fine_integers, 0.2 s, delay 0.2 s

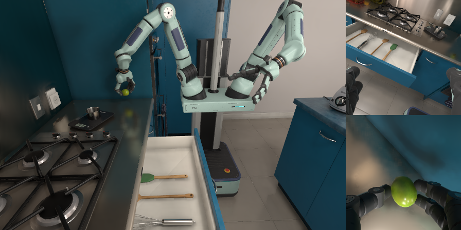R 109 -664 245, -39 -16 -91, -67 72 16, 39, tips 0 -32 176, 15 28 178, -15 31 178. L 504 7 390, 15 -81 -57, -88 -37 30, 152, tips 0 92 177, 15 -91 178, -15 -91 178. Camera 1334 -354 681, -89 2 -46, 3 100 -2
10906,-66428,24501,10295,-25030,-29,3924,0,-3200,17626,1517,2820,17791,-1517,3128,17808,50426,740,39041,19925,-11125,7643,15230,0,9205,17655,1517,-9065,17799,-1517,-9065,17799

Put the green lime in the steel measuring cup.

12213,-66877,26489,11034,-24751,275,2481,0,-2325,17416,1517,2268,17673,-1517,2370,17617,50414,751,39052,19920,-11124,7641,15230,0,9206,17655,1517,-9065,17799,-1517,-9065,17799
